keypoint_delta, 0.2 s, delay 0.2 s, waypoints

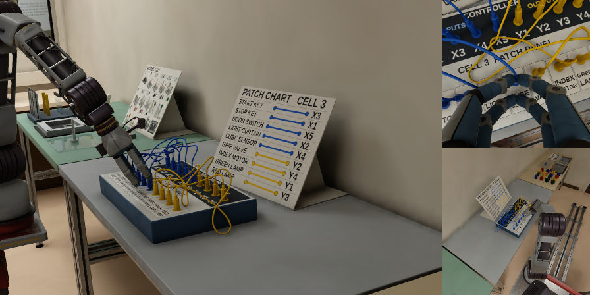R -232 420 1454, 46 89 7, 16 -1 -99, 0, tips 18 -8 146, 18 8 146, -18 5 146, -18 -6 146. Base. Camera 510, -1 23 97, 100 6 0

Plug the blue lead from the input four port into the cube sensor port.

R500515501498501496497501505t500512495i500482492m500484491r500516492 B500501500
